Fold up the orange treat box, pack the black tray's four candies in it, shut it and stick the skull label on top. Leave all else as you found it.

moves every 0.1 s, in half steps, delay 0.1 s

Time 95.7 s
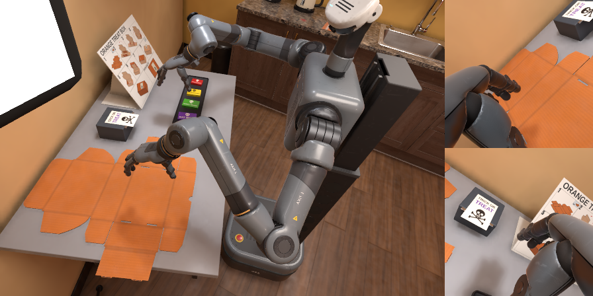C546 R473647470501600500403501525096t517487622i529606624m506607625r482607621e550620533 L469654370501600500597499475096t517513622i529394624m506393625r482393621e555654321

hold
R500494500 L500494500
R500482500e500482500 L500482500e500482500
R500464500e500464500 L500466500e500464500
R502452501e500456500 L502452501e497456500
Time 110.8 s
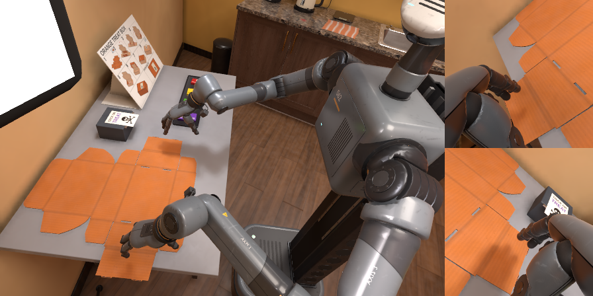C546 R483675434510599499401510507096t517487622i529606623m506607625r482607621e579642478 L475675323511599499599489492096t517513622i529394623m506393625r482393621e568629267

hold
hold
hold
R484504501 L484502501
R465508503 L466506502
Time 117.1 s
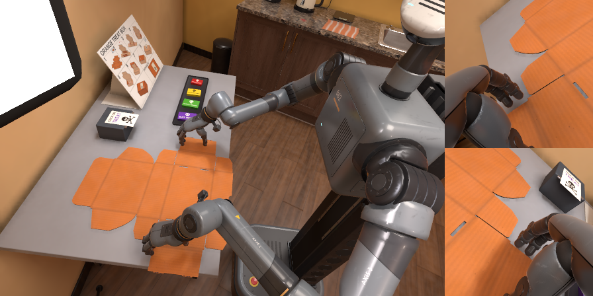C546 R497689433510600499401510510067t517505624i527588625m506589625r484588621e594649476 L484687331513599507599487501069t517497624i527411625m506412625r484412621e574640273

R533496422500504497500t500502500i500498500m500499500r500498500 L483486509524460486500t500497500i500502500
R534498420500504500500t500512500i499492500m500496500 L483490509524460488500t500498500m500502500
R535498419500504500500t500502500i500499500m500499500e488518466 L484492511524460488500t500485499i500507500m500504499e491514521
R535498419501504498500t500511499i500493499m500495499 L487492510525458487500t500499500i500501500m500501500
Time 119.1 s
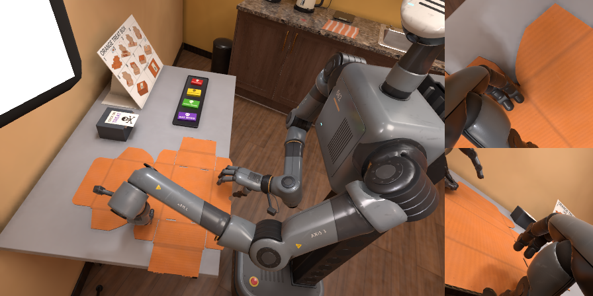C546 R531695384452585521422447535060t517509624i527585625m506585624r484585621e601663451 L459689364508549587504413549059t517491624i527415625m506415624r484415621e546643315

R496528499 L500518500
R496518499 L500518503m500495501
Lm500492501
Lm500489501
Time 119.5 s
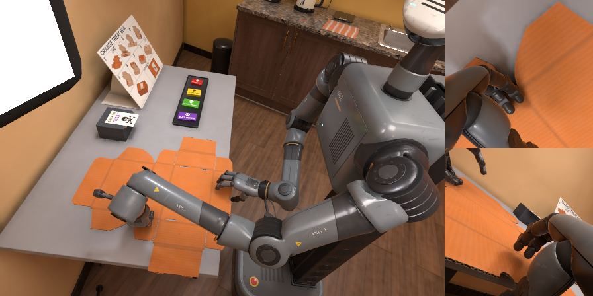C546 R531701384452585521422447535060t517509624i527585625m506585624r484585621e600663450 L459691364507550586504413550055t517491624i527415625m506423624r484416621e546642315

Lm500487501
Lm500486501
R496502502 Lm500485501r500499500
Lm500484501r500499500
R492502501 L500514503m500483501
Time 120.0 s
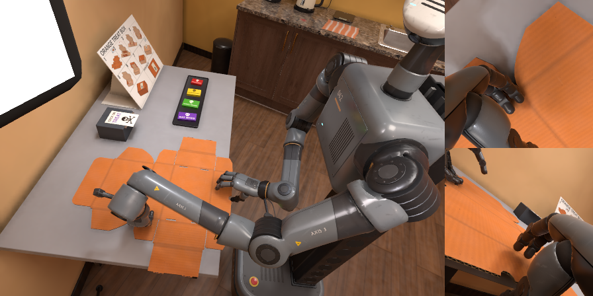C546 R531701384452585521422448535060t517509624i527585625m506585624r484585621e600663450 L459690364507550586504414550056t517491624i527415625m506421624r484415621e546642315

R486500502 Lm500482501
R479496501 Lm500481501
R472492501 Lm500480501
R470482502 Lm500480500
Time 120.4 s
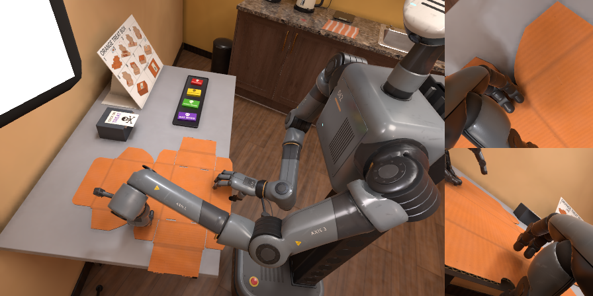C546 R526699385452585521422448535060t517508624i527585625m506585624r484585621e598663450 L459690364507550586504414550057t517491624i527415625m506419625r484415621e546642315

R473470502 Lm500480500
R476458502500498497500 Lm500480499
R476446502498498496500 Lm500479499
R476436502498498496500t501505500e481494505
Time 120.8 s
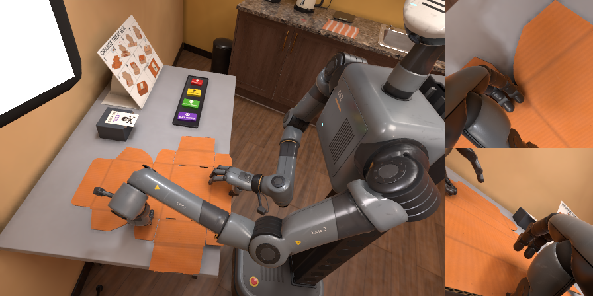C546 R523690385453586520421449534063t516505624i527585625m506585624r484585621e596662451 L459690365507550586504414550058t517491624i527415625m506417625r484415621e546642315

R473430499498498496500e475494503 L500518497m500479499
R464422500498498496500t502506500
R457416500499496494500
R448416502499496494500t502506500 Lm500479499
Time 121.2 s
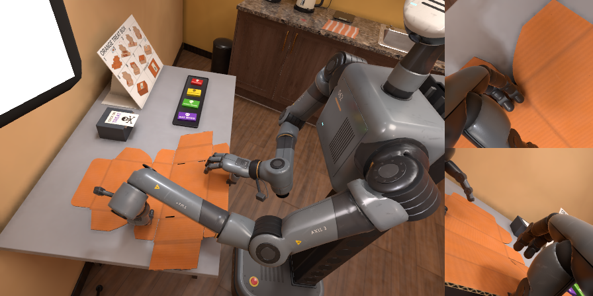C546 R517673385456588518418452533061t516507623i527585625m506585624r484585621e591661450 L459690365507550586504413550059t517491624i527415625m506417625r484415621e545642315

R439418504498498493500e451490482
R430424502498498493500t502504500
R422430503498496496500 Lm500479498
R415438505498496496500
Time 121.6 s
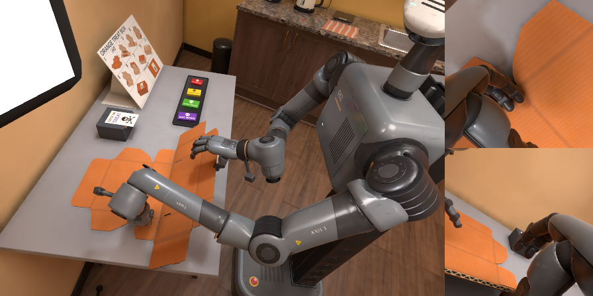C546 R502656386459590515416456531059t517510623i527585625m506585624r484585621e579658446 L459690365507550586504413550059t517491624i527415625m506417625r484415621e546642315

R414448507499498494500e442476480 L500520497m500478498
R418460505498498496500t500502500e447474484
R434472504498498496500
R476492502498498499500
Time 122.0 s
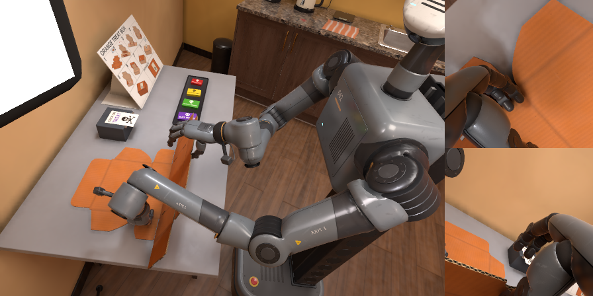C546 R486647388463592514413460530060t517509623i527585625m506585624r484585621e568653442 L459690365507550586504413550059t517491624i527415625m506416625r484415621e545642315

R520514497500500503500
R555534494502502504500
R575548492501504506500t500502500 Lm500478499
R579558493501504506500t500501500e554522524
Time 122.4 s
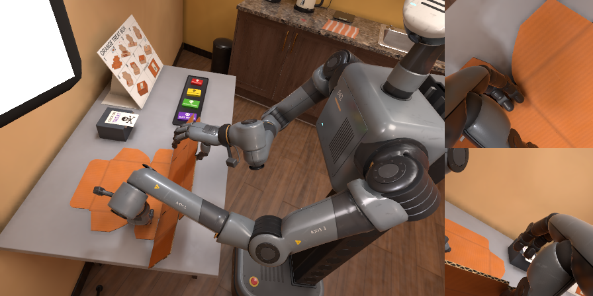C546 R497652387460590514415457531058t517510623i527585625m506585624r484585621e576657444 L459690365507550586504413550059t517491624i527415625m506416625r484415621e545642315

R573568493502504504500 Lm500477499
R564572496502504504500t501500500
R555570494503504502500 Lm500478498
R539558495503504502500t500499500
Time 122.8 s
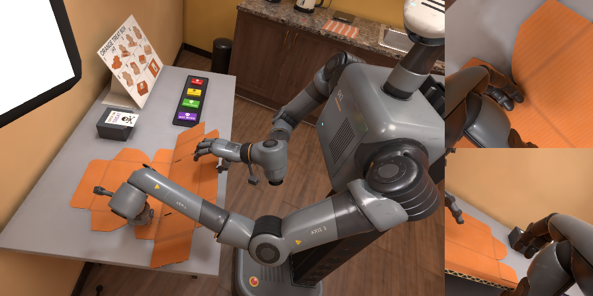C546 R513666386457588517418453532058t517510623i527585625m506585624r484585621e587660449 L459690365507550586504413550059t517491624i527415625m506415625r484415621e545642315

R521540496
R507522498
Rt500499500
hold
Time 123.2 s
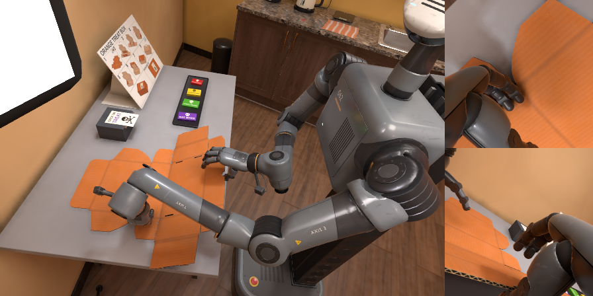C546 R516671386456588518418452533059t517509623i527585625m506585624r484585621e591661450 L459690365507550586504413550059t517491624i527415625m506416625r484415621e545642315

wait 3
R491504498
R490504497
hold
hold
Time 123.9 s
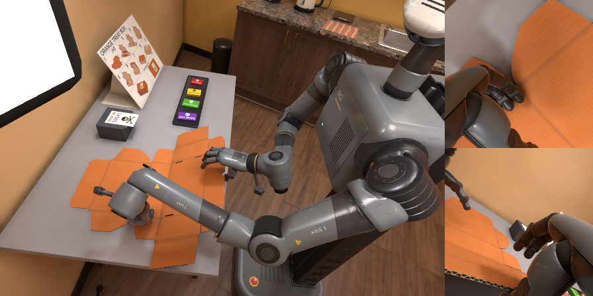C546 R516672385456588518418453533060t516508623i527585625m506585624r484585621e590661449 L459690365507550586504413550059t517491624i527415625m506415625r484415621e545642315

hold
R501516498t501494500i501505500m500505500r500505500e499498504 L501508496t500506500i501494500m500472496r500495500
R507534498502502501500t501487500i501511500m500511500r499511500 L501494493t500512500i501489500m500465494r499489500
R514556498502502504500t501483500i501515500m500516500r499515500 L501472486503498500500t500516500i502484500m500460491r499487500
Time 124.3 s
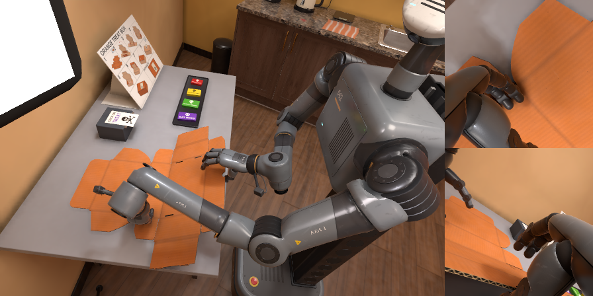C546 R516675385456588518419452533070t517503623i527590625m506589625r484590621e591661450 L459688366507550587504413549072t517496624i527410625m506405625r484410621e546642315

R522572497502502504500t500482498i501513500m500517500r499514500 L500454477t500517498i501485499m500461489r498483500
R524576496502502504500t500490498i501508499m500512500 L499446462505494504500i501490499m500472490
R521572496500502503500i501506499r499506500e513502500 L499448449507492508500m500490496e515504461
R526558500r500504500 L498456440507490508500i500498499m500517508
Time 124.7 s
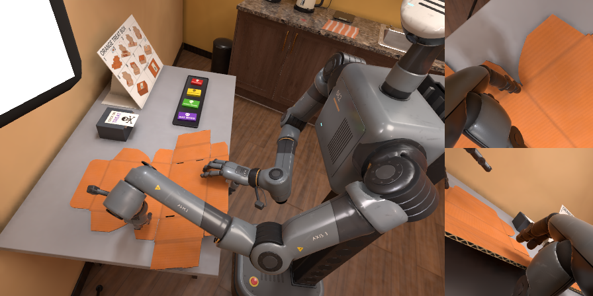C546 R521691385453586520421449534096t517487622i529603624m506606625r482604621e595662451 L458677358502547588503412547096t517512622i529396624m506366614r482394621e548643309

R528536499499498494500 L494464440508490506500m500525511
R526508500495490484500 L490474444509490507500
R513480503491486473500 L487484452509492507500m500512503
R489466514488484463500 L485494463508492506500m500505501
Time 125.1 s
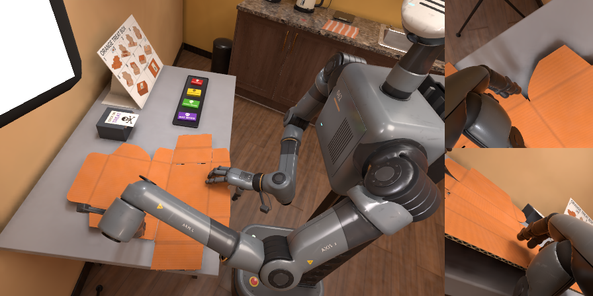C546 R526693384463592514414460531096t517487622i529606623m506607625r482607621e599662454 L455671346493541591505409542096t517513622i529397625m506390624r482393621e551644303

R465466526487484457500e482488527 L483502469508492506500
R449478536487488455500 L482506471508494506500
R443488542488490453500 L481506473508494506500
R445492546489488456500 L482506474508492506500
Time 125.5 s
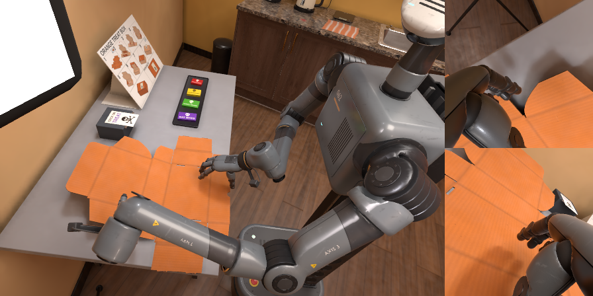C546 R517689392495600503403495524096t517487622i529606623m506607625r482607621e594659458 L451671339486535593507407536096t517513622i529397625m506393625r482393621e551644302

R445492551491486463500 L482506474508492506500
R453496565494482475500 L482504474508494506500
R458498577496478489500 L481504475508494506500
R466500587498472503500 L481508483507494508500
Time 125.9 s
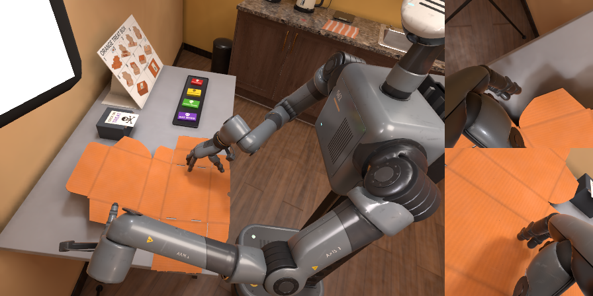C546 R507688406516599498402516510096t517487622i529606623m506607625r482607621e589655465 L447672333480528594509405530096t517513622i529397625m506393625r482393621e551643301

R471502594499468514500e533460581 L479510491507494508500
R474502596498468519500 L476514499506496505500
R473504598498468519500 L473518502505496506500
R473514588499470517500 L472518506505496506500
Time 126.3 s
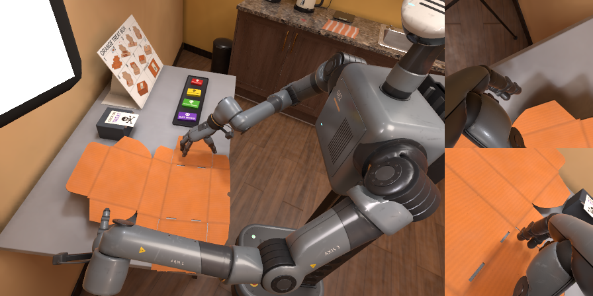C546 R501689427504600499401504485096t517487622i529606623m506607625r482607621e597646481 L441675333476522594514404526096t517513622i529397625m506393625r482393621e548642302

R478524574500474513500 L474518505505496506500
R485536552500484510500 L472518504505496506500
R491546528501492506500 L472520504505496506500
R497544510 L474518505505498506500
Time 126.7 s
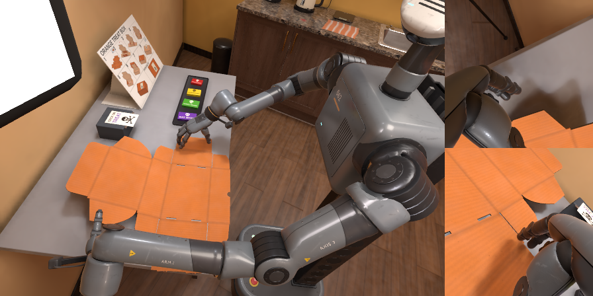C546 R497696439497600500404497471096t517487622i529606623m506607625r482607621e601641487 L435679334473517595518404522096t517513622i529397625m506393625r482393621e544638305

R500534503 L476516504505498506500
R500524500499500502500 L482512504
R504524501t500502501 L488508503502498501500
Rt500504501m500501500
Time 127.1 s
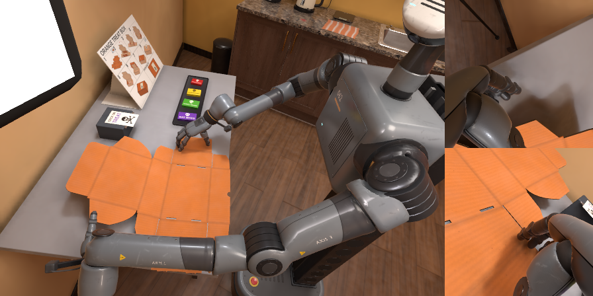C546 R496699439496600500405496470096t517484621i529606623m506606624r482607621e601642486 L431681334471513595521404519096t517513622i529397625m506393625r482393621e540634308

R505526504
Rt501505502 L497502500
hold
R505524504t501505502m500502500
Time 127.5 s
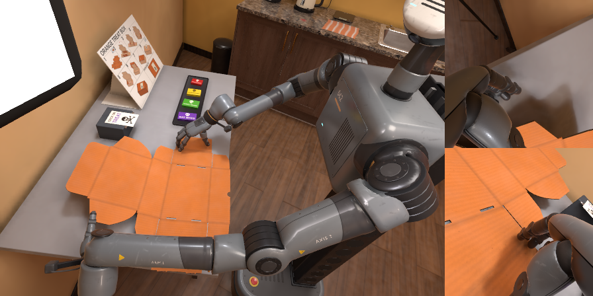C546 R496699439496600500405496470096t516485621i529606623m506607624r482607621e601642486 L431681334471513595521404519096t517513622i529397625m506393625r482393621e540634308

Rt501506502
Rm500501501 L495502504
Rt501507502m500501501 L494504505
Rt501508503m500501501
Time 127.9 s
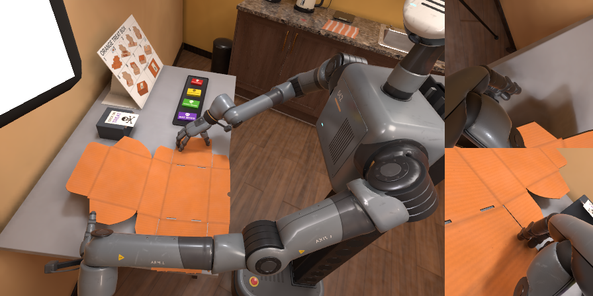C546 R496699439496600500405496470096t516485621i529606623m506607624r482607621e601642486 L431681335471513595521404519096t517513622i529397625m506393625r482393621e539633308

hold
R503526502
Rt502508503
Rt502509503
hold
hold
Rt502509503
hold
Rt502509503
hold
Rt502510503
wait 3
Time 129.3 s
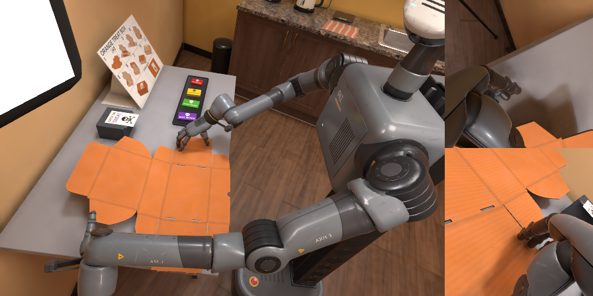C546 R496699439496600500405496470096t517486621i529606623m506608624r482607621e601642486 L431681335471513595521404520096t517513622i529397625m506393625r482393621e539633308

Rm500499500
Rt502511503
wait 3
Rt503512504
hold
hold
Rt503512504
hold
Rt502512504m500498501
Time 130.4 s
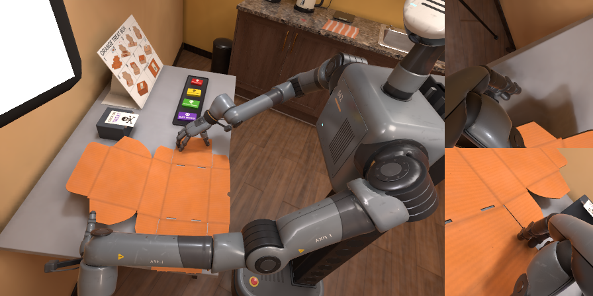C546 R496699439496600500405497470096t517487622i529606623m506608624r482607621e601642486 L431681335471513595521404520096t517513622i529397625m506393625r482393621e539633308

L499502502500496500500
L504498505500492500500
R502526501498502499500 L506498522498492499500
Rt502513503 L504498544498494499500
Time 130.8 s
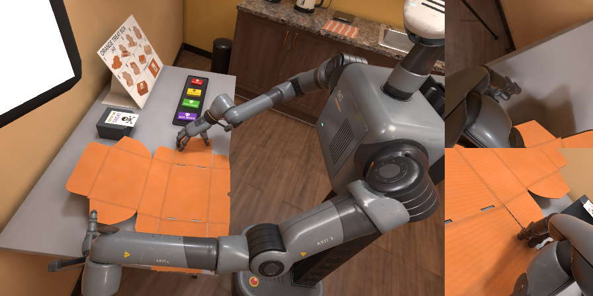C546 R496699439497600500405497470096t517487622i529606623m506608624r482607621e601642486 L432681337467514593520404521096t517513622i529397625m506393625r482393621e543638308

R502528501498500499500 L502500560
Rt503513503 L500502566
Rm500497502 L498502559500500500500
R502530501 L495504542
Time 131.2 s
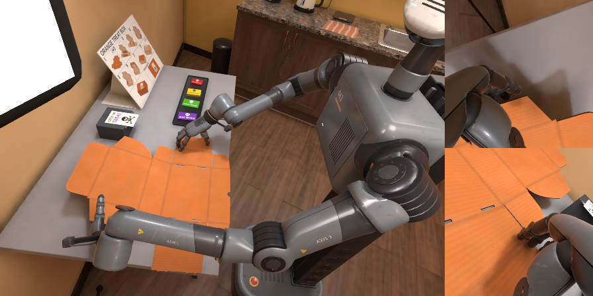C546 R496699439497600500405497470096t517486621i529606623m506608624r482607621e600642486 L433680350466514593519404522096t517513622i529397625m506393625r482393621e546642313

R502530501500502497500t503514504 L496504522
L495504509
hold
Rm500496501 Li500495498
Li500496499
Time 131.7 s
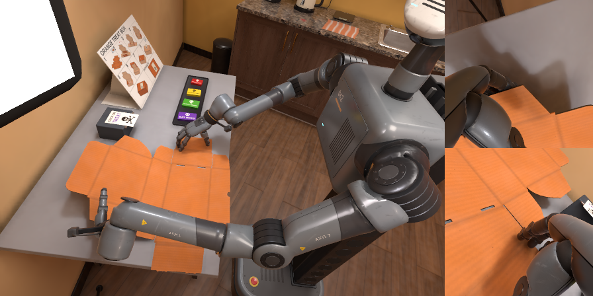C546 R496699439496600501405497470096t517487622i529606623m506608625r482607621e601642486 L433680352466514593520404522096t517513622i529397624m506393625r482393621e546643314

hold
Rt503514504 Li500498499
L494506501
Rt503515504
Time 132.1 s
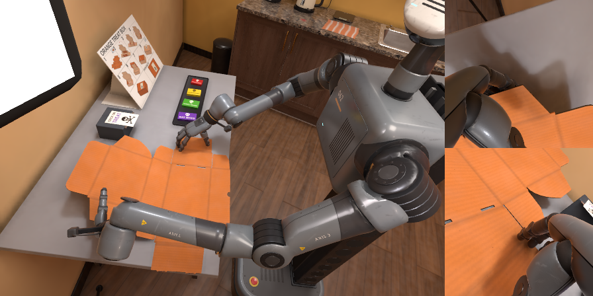C546 R496699439496600501405497470096t517487622i529606623m506608624r482607621e600642486 L433680352466514593520404521096t517513622i529394623m506393625r482393621e546643314

L494506501
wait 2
Rm500495502 L502496504499502504500
L511488506500504510500
L525478507501510518500
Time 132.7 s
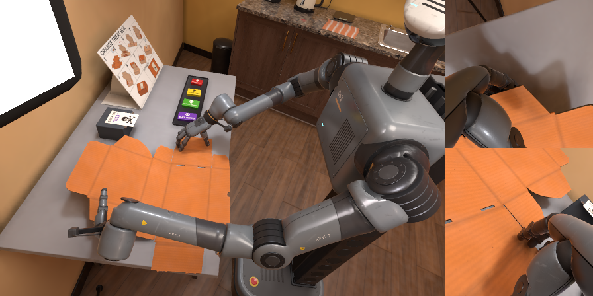C546 R496699439497600501405497470096t517487622i529606623m506608624r482607621e601642486 L434679353466513593522405521096t517513622i529394623m506393625r482393621e549645314

L538472507500518526500e547534475
L547474508500524533500
L552478508499530540500
L551484506498532542500
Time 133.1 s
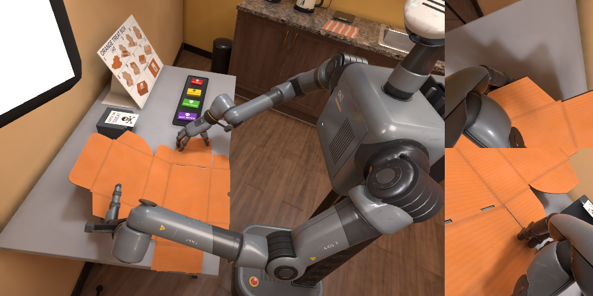C546 R496699439496600501405497470096t517487622i529606623m506608625r482607621e601642486 L446672354481506598549414515096t517513622i529394623m506393625r482393621e560652308

L548490504498532542500
L546494503498532542500
L548494504498530542500i500501500
Rm500494501 L550496504497526543500
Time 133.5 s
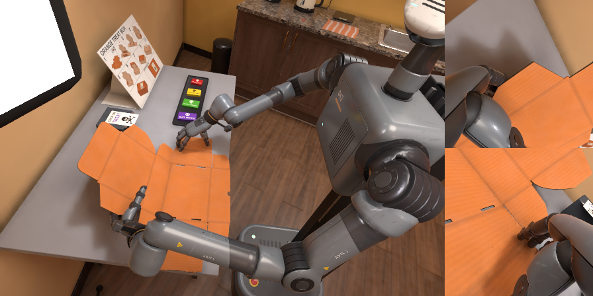C546 R496699439496600501405497470096t517487622i529606623m506608625r482607621e601642486 L457669354500504600574432503096t517513622i529393623m506393625r482393621e568656305

L553500500496524545500i500502500
L554502499496522548500i500503501
L556506500495522549500i499506502
L554510502492520547500i499508503
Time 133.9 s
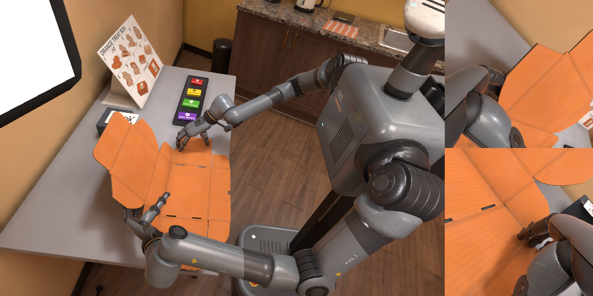C546 R496699439497600501405497470096t517487622i529606623m506607624r482607621e600642486 L470668354515510598592463490096t517513622i529395623m506393625r482393621e578660303

Rm500494502 L554514502489518547500i499508503
Rt503516504 L550516501487520543500i499507502
L544518499482524539500
L535520497476528534500
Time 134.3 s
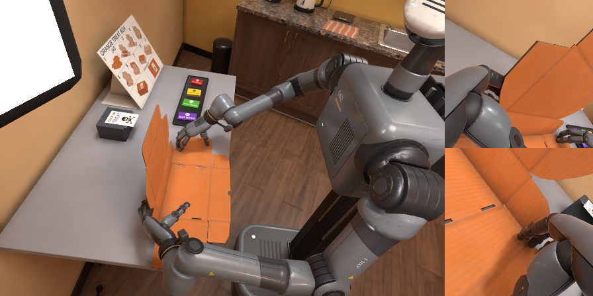C546 R496699439497600501405497470096t517487622i529606623m506608624r482607621e600642486 L483671353523525594597495478096t517513622i528401625m506393625r482393621e586661301

L531522496473530532500
L525524494470532530500
L519526492469534527500
Rm500493502 L513528490469534524500
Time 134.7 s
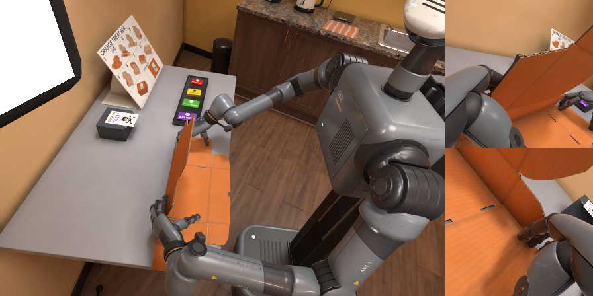C546 R496699439497600501405497470096t517487622i529606623m506608624r482607621e600642486 L491676351533551580589512455096t517513622i528401625m506393625r482393621e584659295

L507530491469534524500
L502530491467534523500
L498532496464534523500
L494534501464530523500
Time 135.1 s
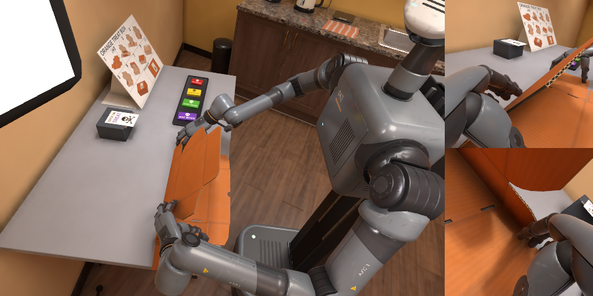C546 R496699439497600501405497470096t517487622i529606623m506608624r482607621e600642486 L494683347538574555571514431096t517513622i528401625m506393625r482393621e577655291

L492532504463524525500
Rm500492503 L491528508462518526500
L491528511465512526500
L494526511471506521500
